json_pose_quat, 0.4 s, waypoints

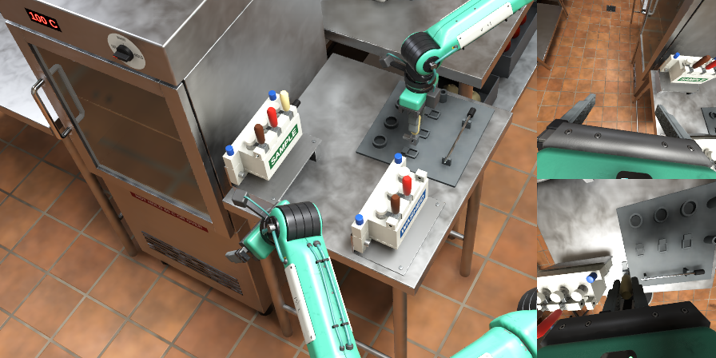R 576 -68 1016, -1 11 -99, 16 -98 -11, 20. L 611 443 1167, 64 0 -77, 0 -100 0, 110. Camera -56 895 2398, 47 -37 -80, -75 -64 -15
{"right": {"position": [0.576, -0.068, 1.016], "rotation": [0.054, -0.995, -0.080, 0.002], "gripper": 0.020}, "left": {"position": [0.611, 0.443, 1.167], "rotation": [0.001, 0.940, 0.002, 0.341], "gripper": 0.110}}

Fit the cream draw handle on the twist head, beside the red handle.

{"right": {"position": [0.492, 0.015, 1.074], "rotation": [0.118, -0.990, -0.072, 0.011], "gripper": 0.000}, "left": {"position": [0.611, 0.443, 1.166]}}
